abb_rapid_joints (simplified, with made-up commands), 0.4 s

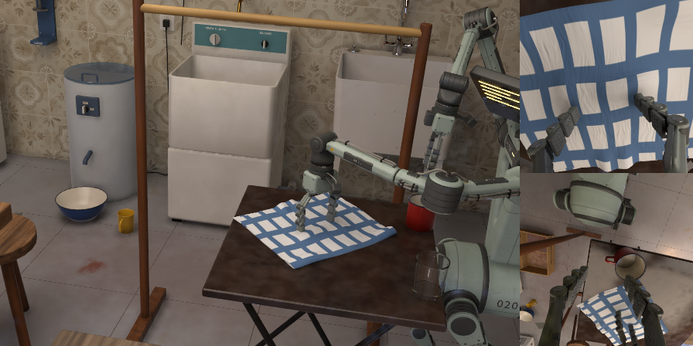R joints 153 2 -112 104 -33 68 -102, 356 106 942, 10 0 -99, 0 100 0, 70. L joints 96 40 -91 74 94 -94 -9, 650 253 788, 0 0 -100, 67 74 0, 100. Torso joints 219. Camera 584 1843 1664, 13 -90 -42, -98 -17 6
T_ROB_R: MoveAbsJ [153.2,1.8,-111.7,103.5,-33.4,68.4,-101.7], v10, fine, tool0;
T_ROB_R: g_MoveTo 69.8;
T_ROB_L: MoveAbsJ [96.2,40.1,-91.1,73.7,93.9,-94.1,-8.8], v10, fine, tool0;
T_ROB_L: g_MoveTo 100.0;
Set_torso [218.8];

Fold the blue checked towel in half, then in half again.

T_ROB_R: MoveAbsJ [153.1,1.7,-111.8,103.5,-33.5,68.5,-101.8], v10, fine, tool0;
T_ROB_L: MoveAbsJ [96.7,40.5,-92.6,74.3,94.6,-93.0,3.3], v20, fine, tool0;
T_ROB_L: g_MoveTo 99.6;
